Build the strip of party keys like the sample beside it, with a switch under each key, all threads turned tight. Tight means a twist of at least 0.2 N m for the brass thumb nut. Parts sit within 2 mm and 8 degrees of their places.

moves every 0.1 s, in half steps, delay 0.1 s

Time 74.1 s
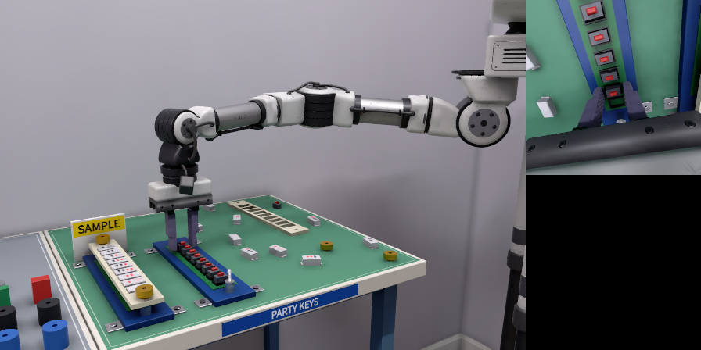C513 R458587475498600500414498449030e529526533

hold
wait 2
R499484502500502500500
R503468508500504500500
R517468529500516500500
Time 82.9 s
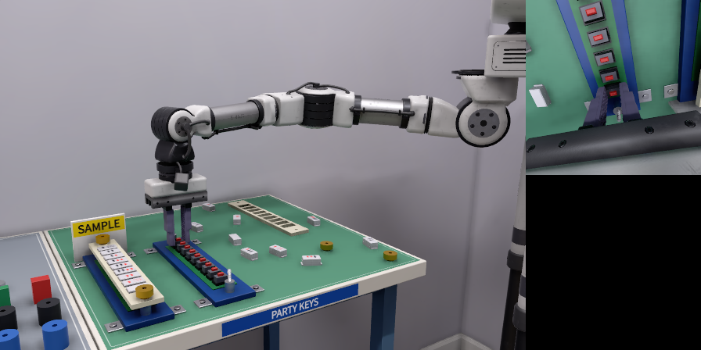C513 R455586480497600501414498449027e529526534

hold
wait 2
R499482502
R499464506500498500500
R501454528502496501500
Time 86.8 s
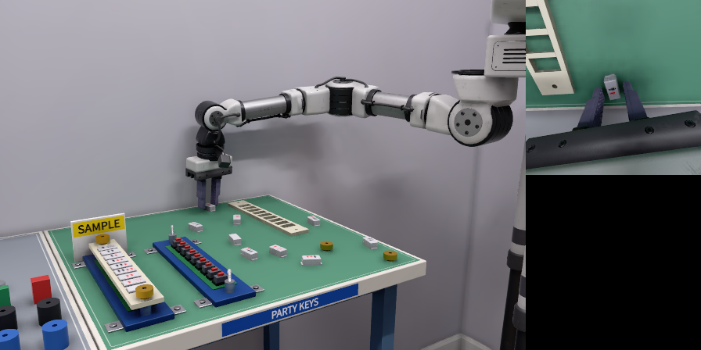C513 R462589553491599510427500432028e552524580

R500500500500500500492
hold
R500500500500500500493
hold
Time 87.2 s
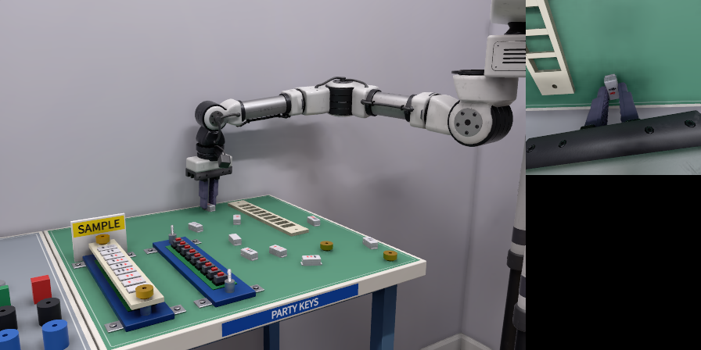C513 R462589553491599510427500432016e552524580

R500500500500500500493
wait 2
R500482500500502500500
R502464496500508500500
R500450482500522500500
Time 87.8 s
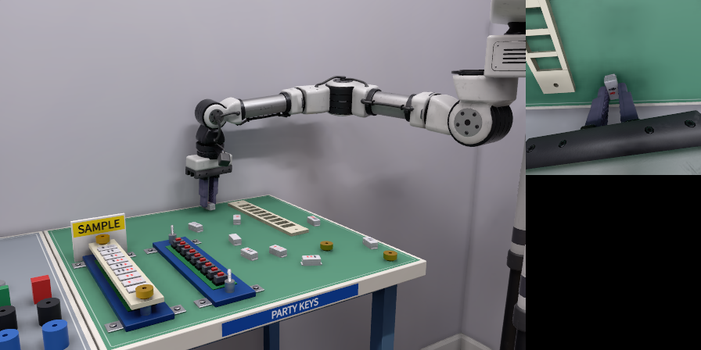C513 R462587553491599510426500433016e552524580

R499448463500536500500
R500458435501548498500
R501474411501556498500
R501488397503560499500
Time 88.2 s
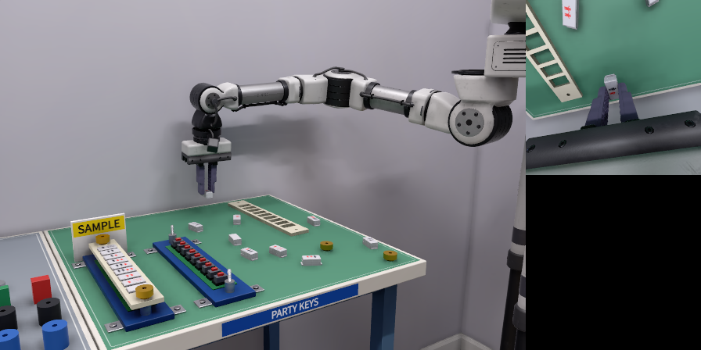C513 R463577543494599512410500456016e549518575

R500496394501562498500
R500500394500562500500
R499500396500562500500
R500500394500562500500
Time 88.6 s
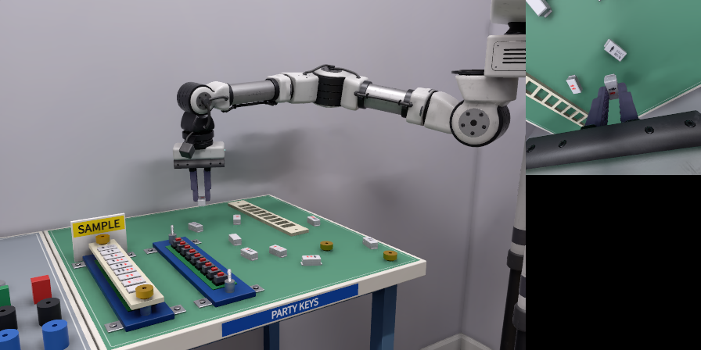C513 R462576521499599513400499499016e541516563

R500502394501562498500
R500502394502562501500
R501502397502562501500
R501500397502562501500
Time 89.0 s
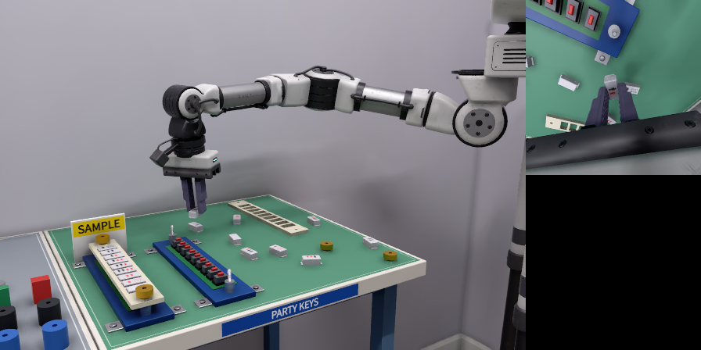C513 R462577499504599512409499542016e533517547

R499502396500560500500
R499502405500554500500
R501504420502548501500
R501506437502538501500
